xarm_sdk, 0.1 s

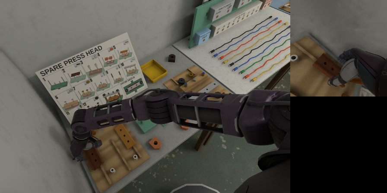R 579 -55 48, -13 -21 -97, 51 82 -25, 62, tips 13 2 105, 18 77 106, 3 77 105, -10 77 102, -23 78 91. Base. Camera 248 50 741, 27 -51 -81, -92 -39 -6
arm.set_servo_cartesian([578.7, -54.5, 47.8, -165.4, -0.1, 148.0])
arm.set_gripper_position(652)
arm.move_thumb(12.7, 2.4, 104.9)
arm.move_index(17.6, 76.8, 105.6)
arm.move_middle(3.4, 76.9, 105.1)
arm.move_ring(-10.4, 77.2, 102.3)
arm.move_little(-23.1, 78.3, 90.5)
base.move(0.0, 0.0, 0.0)

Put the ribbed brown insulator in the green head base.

arm.set_servo_cartesian([578.4, -53.7, 46.1, -165.4, 0.0, 148.0])
arm.move_thumb(12.8, 1.7, 105.0)
arm.move_index(17.6, 76.9, 105.6)
arm.move_middle(3.4, 76.3, 105.2)
arm.move_ring(-10.5, 77.0, 102.3)
arm.move_little(-22.8, 77.9, 91.0)
base.move(0.1, 0.1, 0.0)
